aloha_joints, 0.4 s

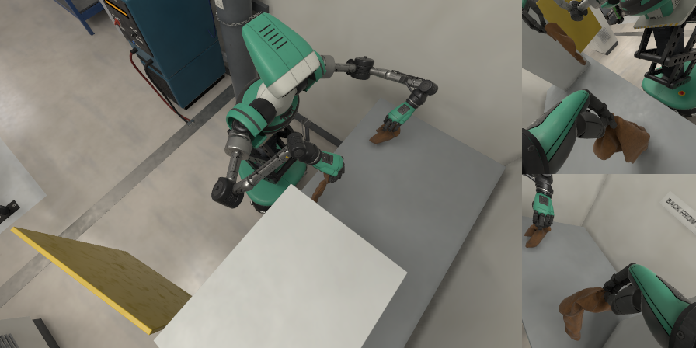R joints 99 64 -43 119 91 -87 26, 459 -182 1159, 15 10 -98, 85 49 18, 0, tips 16 50 120, 23 59 127, 5 55 126, -13 48 121, -27 49 109. L joints 76 52 -42 79 109 -108 -75, 509 279 963, -2 -3 -100, 27 96 -4, 0, tips 12 -60 115, 20 -40 119, 3 -64 128, -12 -50 122, -27 -52 109. Torso joints 190. Base. Camera 539 -602 1993, -30 28 -91, 76 65 -5
[1.318, 0.902, -0.728, 1.371, 1.905, -1.883, -1.308, 0.00, 0.012, -0.060, 0.115, 0.020, -0.040, 0.119, 0.003, -0.064, 0.128, -0.012, -0.050, 0.122, -0.027, -0.052, 0.109, 1.726, 1.120, -0.758, 2.076, 1.594, -1.510, 0.447, 0.00, 0.016, 0.050, 0.120, 0.023, 0.059, 0.127, 0.005, 0.055, 0.126, -0.013, 0.048, 0.121, -0.027, 0.049, 0.109, 0.190, 0.000, 0.000, 0.000]

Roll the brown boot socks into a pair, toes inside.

[1.308, 0.743, -0.795, 1.342, 1.789, -1.790, -1.289, 0.00, 0.020, -0.079, 0.102, 0.019, -0.032, 0.114, 0.005, -0.043, 0.118, -0.012, -0.049, 0.122, -0.027, -0.052, 0.109, 1.729, 1.116, -0.760, 2.074, 1.592, -1.513, 0.449, 0.00, 0.021, 0.080, 0.100, 0.019, 0.029, 0.113, 0.005, 0.040, 0.118, -0.013, 0.049, 0.121, -0.027, 0.049, 0.109, 0.190, 0.000, 0.000, 0.000]
